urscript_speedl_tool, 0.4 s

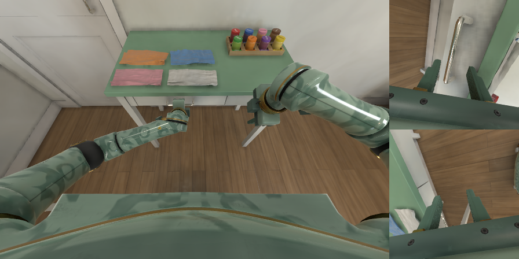R 201 382 265, 1 94 34, -1 34 -94, 44. L -68 518 409, -2 58 82, -1 -82 58, 47. Base. Head 0 62. Camera 1285, 0 88 47, 100 0 0

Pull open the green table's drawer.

speedl(in_tool([0.000, 0.000, 0.000, 0.00, 0.00, 0.00]), a=5) # right
rq_move(153) # right
speedl(in_tool([-0.001, -0.003, 0.008, -0.01, -0.01, -0.01]), a=5) # left
rq_move(155) # left
set_base([0.000, 0.000, 0.000])
set_head([0.00, 0.00])
